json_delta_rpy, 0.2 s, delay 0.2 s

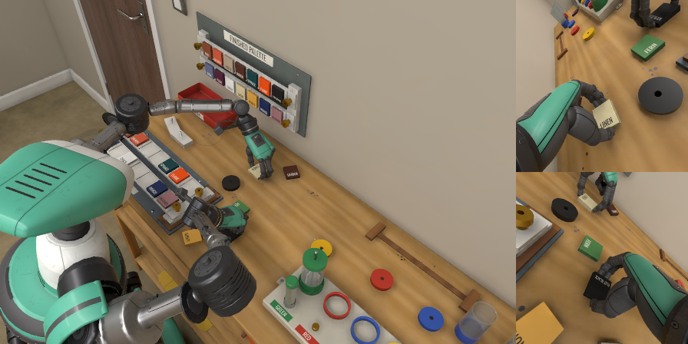R 454 12 15, 0 0 -100, 97 23 0, 46, tips 15 17 124, 24 78 125, 6 78 125, -10 42 56, -22 42 51. L 644 193 15, 0 0 -100, -21 98 0, 46, tips 15 -17 125, 24 -77 125, 6 -77 125, -10 -42 56, -22 -42 51. Base. Camera 203 -665 1042, 31 61 -73, 89 -46 -1

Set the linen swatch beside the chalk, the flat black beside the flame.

{"right": {"position": {"x": -0.3, "y": -0.9, "z": 10.6}, "rotation": {"roll": 0.0, "pitch": 0.0, "yaw": 1.0}, "grip": 0.32}, "left": {"position": {"x": -1.6, "y": -1.4, "z": 11.0}, "grip": 0.32}}
